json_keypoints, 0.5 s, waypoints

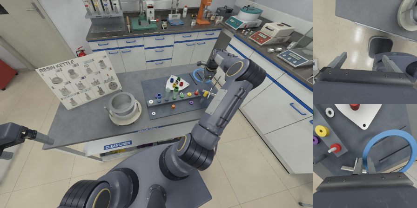R 471 -600 92, 8 -2 -100, 83 -54 8, 13. L 271 339 286, 0 0 -100, 0 -100 0, 110. Base. Head -22 55. Camera 39 -28 659, 53 -21 -82, -37 -93 0
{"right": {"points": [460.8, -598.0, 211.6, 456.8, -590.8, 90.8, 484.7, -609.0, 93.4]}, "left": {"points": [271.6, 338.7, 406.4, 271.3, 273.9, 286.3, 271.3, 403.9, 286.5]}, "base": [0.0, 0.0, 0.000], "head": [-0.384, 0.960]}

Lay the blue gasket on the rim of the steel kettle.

{"right": {"points": [454.1, -424.9, 283.9, 453.2, -421.1, 163.5, 469.0, -433.3, 164.7]}, "left": {"points": [271.5, 339.1, 406.4, 271.2, 274.1, 286.4, 271.3, 404.1, 286.4]}, "base": [0.1, 0.2, 0.000]}
